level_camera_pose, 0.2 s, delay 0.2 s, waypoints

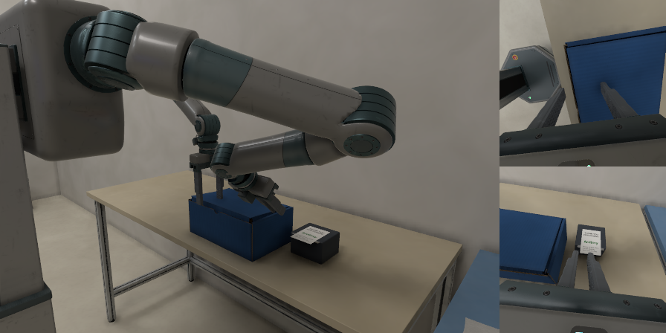R 80 338 912, 52 67 54, 72 0 -70, 20. L -140 374 1115, 1 100 1, 70 -1 71, 79. Base. Camera 528, 0 23 97, 100 0 0
R520584478552567554572500430020 L465594529501600501570499571079 B500500500

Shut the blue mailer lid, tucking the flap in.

L465595529500600499570501571078 B500499500
